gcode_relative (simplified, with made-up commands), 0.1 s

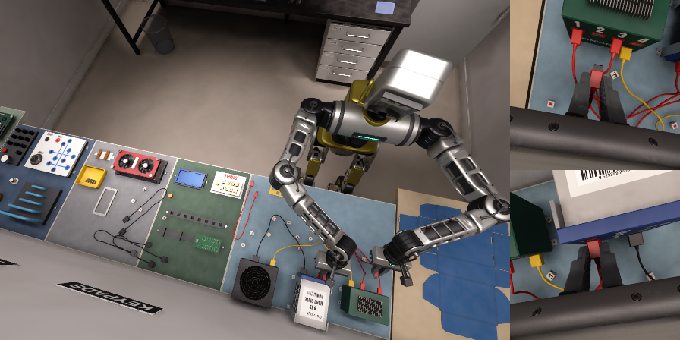R 612 -54 978, 44 0 -90, -1 -100 0, 14. L 557 123 992, 44 -1 -90, -1 -100 0, 14. Base. Camera 598 -276 1935, -32 -12 -94, -23 97 -5

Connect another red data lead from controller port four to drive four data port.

T1 G91 G1 X-0.9 Y-0.4 Z0.1 A0.0 B0.1 C-0.5 S23.7
T2 G91 G1 X0.0 Y0.0 Z0.0 A0.0 B0.0 C0.0 S0.0
